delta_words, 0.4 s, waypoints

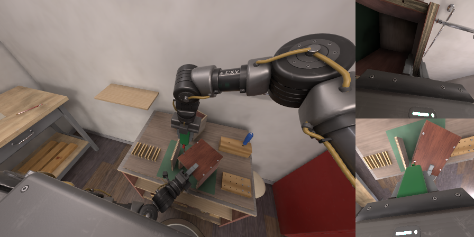R 33 478 342, 0 100 0, 96 0 -29, 42. L 90 645 277, 73 0 68, 0 -100 0, 11. Base. Camera 805, 0 72 69, 100 0 0

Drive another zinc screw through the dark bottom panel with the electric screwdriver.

R left 1 down 6 away 2 tipaway 0 close 10 L down 1 away 1 tipaway 0 close 11 B500500500
